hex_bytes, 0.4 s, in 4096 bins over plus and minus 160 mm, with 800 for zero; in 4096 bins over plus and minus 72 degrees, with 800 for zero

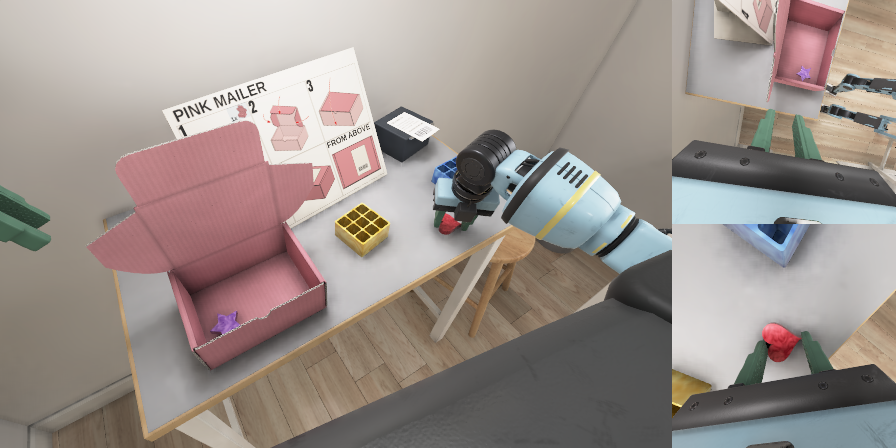R 251 545 476, 3 98 18, 99 0 -16, 48. L -333 279 236, 26 95 16, 51 0 -86, 26. Base. Camera 1363, 0 76 65, 100 0 0

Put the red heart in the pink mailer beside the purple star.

8587FF638800800800A7C800800800800800800C3E800800800
